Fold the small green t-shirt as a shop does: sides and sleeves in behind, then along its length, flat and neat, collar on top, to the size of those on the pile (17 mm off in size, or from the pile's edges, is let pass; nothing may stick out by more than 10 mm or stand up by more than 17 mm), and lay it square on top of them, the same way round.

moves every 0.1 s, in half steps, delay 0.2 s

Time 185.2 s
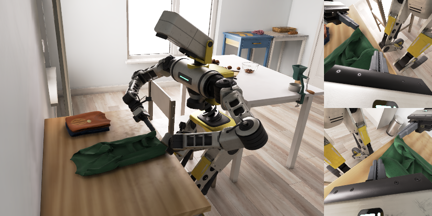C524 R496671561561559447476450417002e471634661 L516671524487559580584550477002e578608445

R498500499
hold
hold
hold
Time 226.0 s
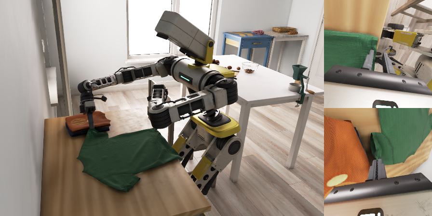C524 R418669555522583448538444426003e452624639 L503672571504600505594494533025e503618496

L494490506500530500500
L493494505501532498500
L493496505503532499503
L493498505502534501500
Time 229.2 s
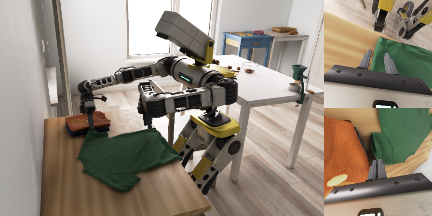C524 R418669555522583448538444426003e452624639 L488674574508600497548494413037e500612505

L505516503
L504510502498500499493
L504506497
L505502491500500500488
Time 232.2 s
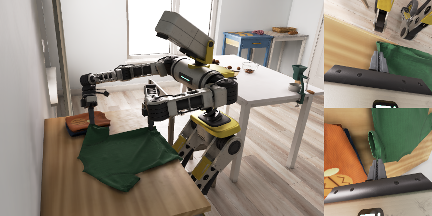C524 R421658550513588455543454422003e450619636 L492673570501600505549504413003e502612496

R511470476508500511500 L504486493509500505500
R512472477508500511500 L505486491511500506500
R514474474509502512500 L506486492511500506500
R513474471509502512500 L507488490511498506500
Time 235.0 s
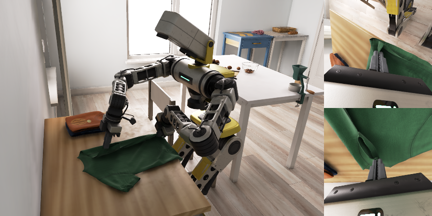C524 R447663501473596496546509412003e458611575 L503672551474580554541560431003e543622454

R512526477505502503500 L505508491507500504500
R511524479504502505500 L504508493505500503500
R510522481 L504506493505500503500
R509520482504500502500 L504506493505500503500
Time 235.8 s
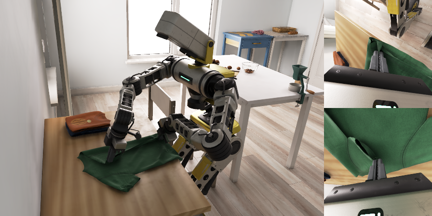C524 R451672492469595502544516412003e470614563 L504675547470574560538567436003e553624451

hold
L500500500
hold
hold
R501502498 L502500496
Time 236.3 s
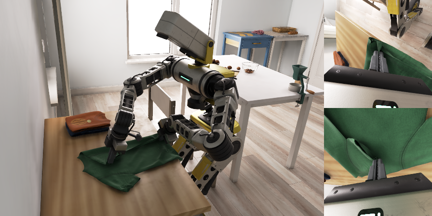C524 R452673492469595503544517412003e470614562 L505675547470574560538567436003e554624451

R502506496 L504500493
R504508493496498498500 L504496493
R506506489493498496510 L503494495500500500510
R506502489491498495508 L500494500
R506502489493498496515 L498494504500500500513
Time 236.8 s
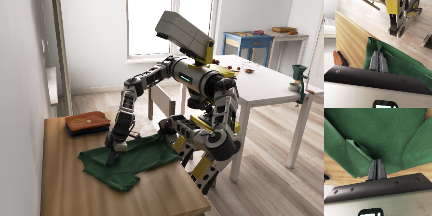C524 R452674491470595501544515412003e471614562 L505674546470574560538567436003e555622450

R505502491493498496500 L496494507
R506502489491496495512 L497494505500500500508
R505502491491496495500 L498496504
R506502489493498496500 L500500500498500499500
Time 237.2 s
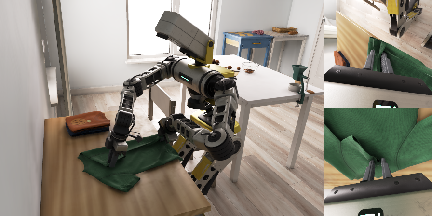C524 R453674489473596495546508412024e469615564 L505673547470574560538567436029e554623450

R508500489493498496500 L502502496488500493500
R510500485491498495500 L505504491477502488500
R508500486489498494500 L506504489472502485500
R509500487489496494500 L505504487471500482500
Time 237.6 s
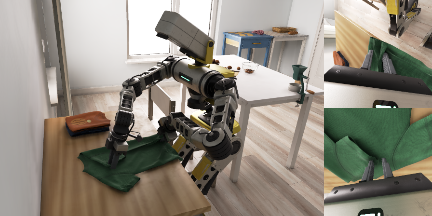C524 R455674486477597489548501413024e469616565 L505673546472579555540561432029e549621451

R510502485489496494500 L505504487470500484500
R510502485491498495500 L507504488470502484500
R510500485491498495500 L509504484475502487500
R511496488489496494500 L510502478482500491500
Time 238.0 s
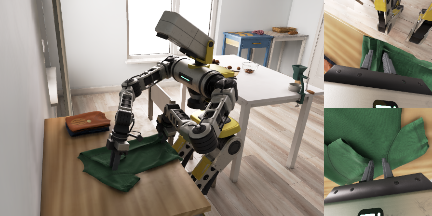C524 R457675483481596481550493414024e468617566 L506674544483592536546540420029e536618456

R509484496492496494500 L513502475485500490500
R505468503492498494500e484502517 L512502477485500490500
R505460507492498494500 L511502476484502491500
R505464507494498494500 L511502476484502491500
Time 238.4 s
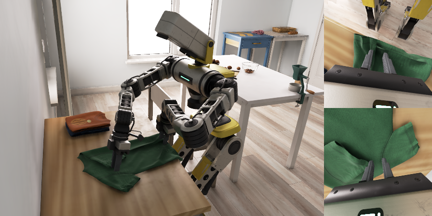C524 R459672481486596474552485416024e466618568 L509674539492597523548524416029e533615457

R503478504 L508502486
hold
R500500500501500498500
hold
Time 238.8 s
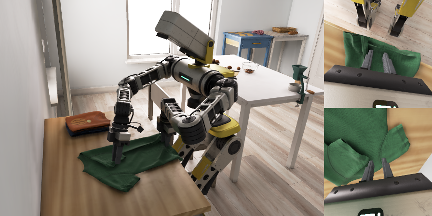C524 R460666483489595470552480417024e463617571 L510675535496599514548514414029e531613458

hold
R497492514 L502490492
R492484528499500497503 L507478483502500501500
R488478535 L510472478504500500500
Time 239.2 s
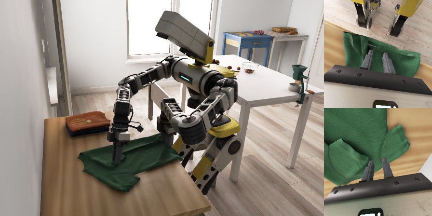C524 R460666483490595471552480417024e462617572 L511674535496599514548514414029e532613457

R491476538498498495500 L509470475504500500500
R492474541 L511470472504500500500e544474474
R492474544500500496500 L512470470504500500500e547472475
R494476545498500495500 L512472465506500501500
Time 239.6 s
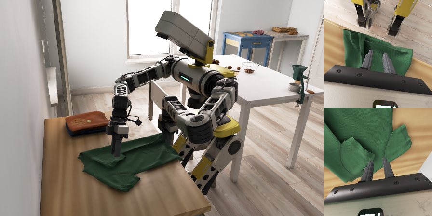C524 R458661491492595469552477417027e456616580 L512668530496598517548517414029e541608452

R495478547498500495503 L512476461507498499503
R498480546499498493500 L515478456
R500482546 L516480449
R505488546501500494500 L514482440500500500500
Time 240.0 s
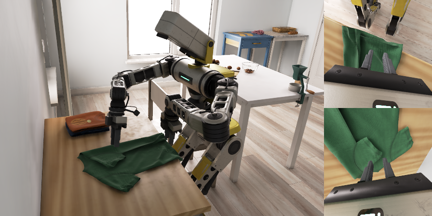C524 R457655501496595468551475418030e451615590 L515662522496597522549521416032e555604446

R509492546504500493500 L514482432502500501500
R519494549506500494500 L513484425
R528494554505500496503 L510484419
R535494557506500494500 L506486417500500500500
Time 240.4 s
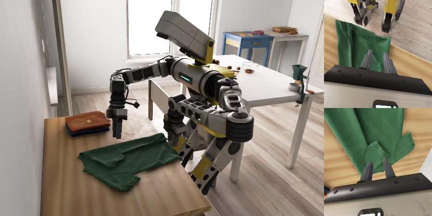C524 R458653511500595469550473418030e449616599 L519658508495597523549522416032e575601445

R540496556506500494500 L504488416
R549496553506500494500 L501488419502500501500
R552496551506500494500 L496490423502500501503
R555498545506500492500 L490494429
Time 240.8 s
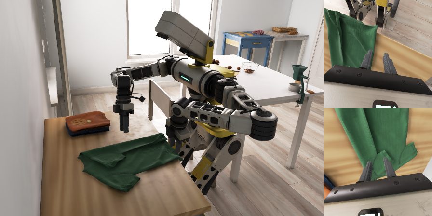C524 R467652524504596473549474417033e447616607 L520655489495597524549523416032e589600447

R555500536507500495500 L486496438
R561502526509500496500 L476498447496500503500
R565504514512500499503 L469502452494500503500
R572508502513500500500e511510445 L458504452494500503500
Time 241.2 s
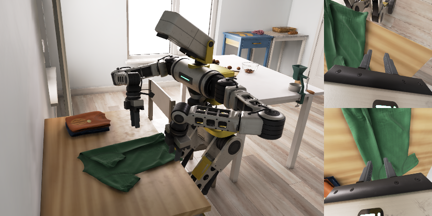C524 R479651533508597477548476416033e447617609 L517653475494597524549524416035e591600447

R576510493513500500500e516510432 L449504452494500503500
R576514486512500499500 L441504453494500503500e451494490
R569514481511500501500 L439506453491500504500e448494490
R559516475511500501500e526494430 L438506460491500504500e448496495
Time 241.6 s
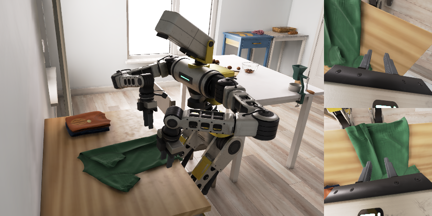C524 R495653533508599487548485414036e451618595 L507654464492598520548522415035e582600445

R548516469511500501500e523476435 L441508466494500503500
R539516466510500503500e525476441 L444508472494500503500
R534520466510500503500 L450512480492500502500
R531522464507498504500 L455516487491500500500
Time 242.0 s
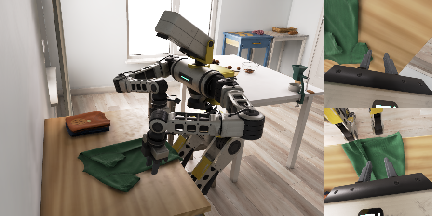C524 R507657527506600495548493413036e456615580 L494656455489598515548518414035e571599444

R527522462507498504500 L456520492491500500500
R525524461507500504500 L458524498494500499500
R525524461507500504500 L459528501494498499500
R523524462505500503500 L462528502493498501500
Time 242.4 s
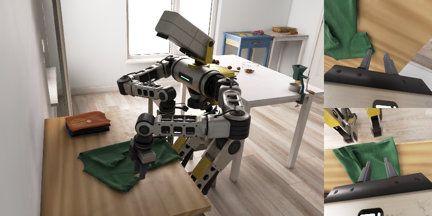C524 R514661519503600502549500413036e464615569 L484659453490599509547513413035e560601445

R517522464505500503500 L466526504493500501500
R516520466 L468526508494500499500
R514516469503500504500 L473524508
R508510481 L486514506
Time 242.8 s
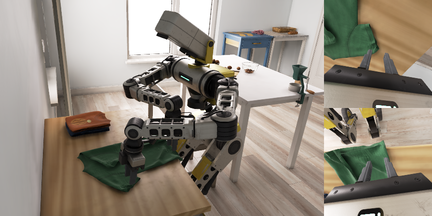C524 R518667511501600507549506413036e472616561 L476665454490599504548509413035e552603447

hold
hold
hold
R500504500 L501502498
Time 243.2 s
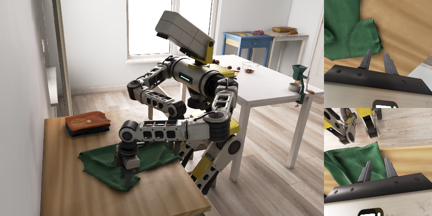C524 R520669507499600508549507413036e475616559 L473668455491600503548507413035e549604448

R500508500 L501508498498500499500
R501516498 L501516498
R501520498 L500522500501500498500
R501524498498500499500 L501526498502500496500
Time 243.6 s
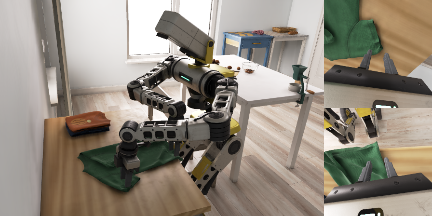C524 R520670507499600508548507413036e475616559 L473669454491600503548507413035e549604448

R501526498497500501500 L503526499500500496500
R501524498497500501500 L503524499
R501520498 L500522500499500497500
R499516497 L500518500
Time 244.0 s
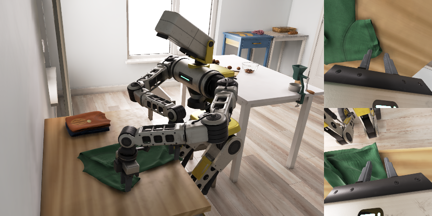C524 R520675507499600506549506413036e476619560 L473675454493600503548506413035e548606449

R500512500499500502495 L500512500500500500496
R500506504 L499506502500500500500
R498502508500500500494 L497502505500500500490
R495502509 L495502509
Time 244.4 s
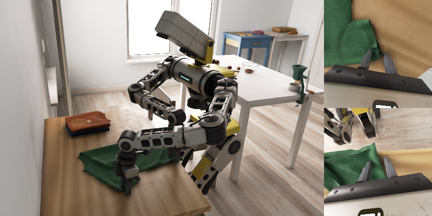C524 R520678507498600505548506413031e476620560 L473678454494600503548505413035e547608449

R494502508501500498492 L495502509500500500483
R494502506 L495502509
R494502506500500500494 L497502505500500500493
R496502507 L497502505
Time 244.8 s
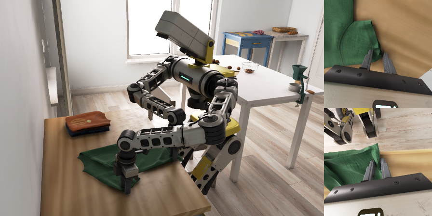C524 R519678508499600506549505413017e474620561 L473678456494600503549505413018e546608450

R496504507500500500497 L497504505500500500497
R496504507 L496504507
R494504506 L497504505
hold
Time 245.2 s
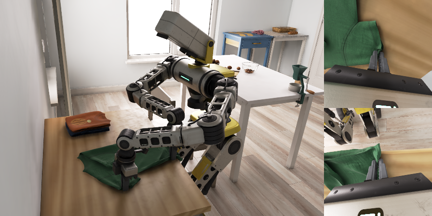C524 R519678509499600505549505413007e473620562 L472678457494600503549505413006e545608450

hold
R497504501502500501495 L500504500501500498495
hold
L500504500500500500500
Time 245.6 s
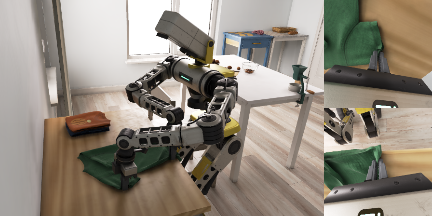C524 R518678510499600505549505413003e473620562 L472678457494600503548505413003e545608450

hold
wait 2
R499500502498500499500 L499494502
R498498504496500498500 L498482504497500501500
R496494503495502497500 L497474505
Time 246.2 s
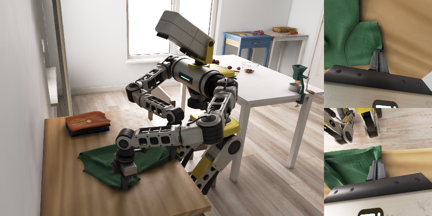C524 R518678510499600505549505413003e473620562 L471678458494600503548505413003e545608450

R499490502493500496500 L496470507497500501500
R499490502494500494500 L495468509496500498500
R499490502494500494500 L494466511496500500500
R498490504493500496500 L492466514496500500500
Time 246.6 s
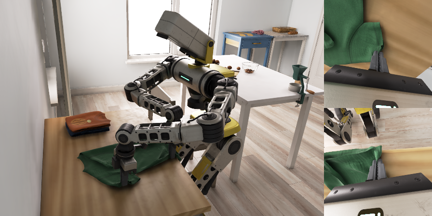C524 R518676510501600501549500413003e470620565 L471672459494600501549504413003e544605450

R498490504491500495500e487508516 L492466514496500500500
R498490504491500495500 L489466517496500500500e486476504
R497490505491502495500 L490466519496500500500
R497488505489502494500 L490466519496500500500
